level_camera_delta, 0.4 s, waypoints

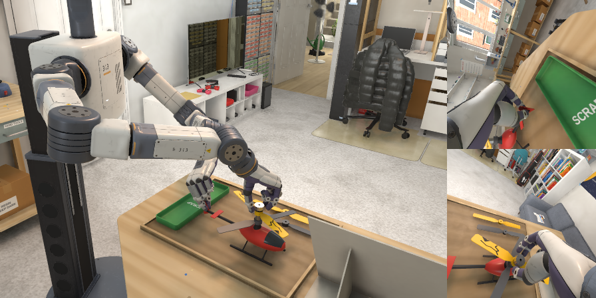R 108 557 857, 0 100 -1, 89 0 45, 29, tips 15 25 125, 24 69 125, 6 69 125, -10 40 65, -22 39 58. L -31 628 958, 33 86 -38, 60 11 79, 0, tips 16 -41 124, 16 -53 125, 6 -45 63, -10 -43 56, -22 -42 51. Base. Camera 1521, 1 42 91, 100 -3 0

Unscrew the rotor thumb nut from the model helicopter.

R500500500500566500501t500500500i500500500m500500500r500500501l501500501 L500500500t503489496i502513495m500501500r500500500l501501501 B500500500
